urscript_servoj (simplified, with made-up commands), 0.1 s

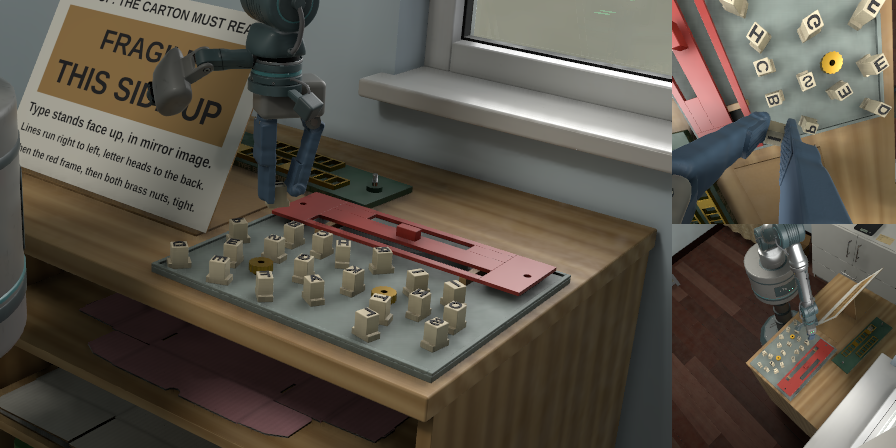R joints 4 47 116 0 17 -77, 501 -31 74, 0 0 -100, -96 27 0, 19. Torso joints 349. Base. Camera -241 -1151 576, 56 74 -37, 81 -58 6
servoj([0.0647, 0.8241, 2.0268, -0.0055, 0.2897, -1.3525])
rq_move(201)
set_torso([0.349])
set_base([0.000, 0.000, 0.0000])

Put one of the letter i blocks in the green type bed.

servoj([0.1343, 0.8636, 1.8761, -0.0040, 0.4005, -1.2579])
rq_move(215)
set_base([0.000, 0.000, 0.0002])
